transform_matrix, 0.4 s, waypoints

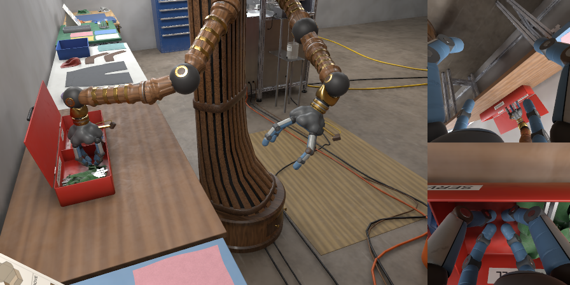R -331 -776 883, -2 2 -100, 4 -100 -3, 20, tips 0 -20 179, 20 0 178, 0 20 178, -20 0 179. L 407 -547 990, -44 -39 -81, 70 -72 -2, 160, tips 0 89 179, 90 0 179, 0 -90 179, -90 0 179. Base. Camera 643 -1505 1599, -41 76 -51, 89 46 -3
right matrix: 0.999 0.041 -0.018 -0.331 0.042 -0.999 0.025 -0.776 -0.017 -0.025 -1.000 0.883; gripper: 0.020; thumb: 0.000 -0.020 0.179; index: 0.020 0.000 0.178; middle: 0.000 0.020 0.178; ring: -0.020 0.000 0.179
left matrix: 0.571 0.695 -0.436 0.407 0.573 -0.718 -0.395 -0.547 -0.588 -0.024 -0.808 0.990; gripper: 0.160; thumb: 0.000 0.089 0.179; index: 0.090 0.000 0.179; middle: 0.000 -0.090 0.179; ring: -0.090 0.000 0.179
base: 0.000 0.000 0.000

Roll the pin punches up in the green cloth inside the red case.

right matrix: 0.999 0.042 -0.017 -0.327 0.042 -0.999 0.023 -0.778 -0.016 -0.023 -1.000 0.875; middle: 0.000 0.020 0.179
left matrix: 0.572 0.695 -0.436 0.407 0.572 -0.719 -0.395 -0.547 -0.588 -0.023 -0.808 0.990; gripper: 0.159; thumb: 0.000 0.090 0.179; index: 0.090 0.000 0.178; middle: 0.000 -0.089 0.178; ring: -0.090 0.000 0.178
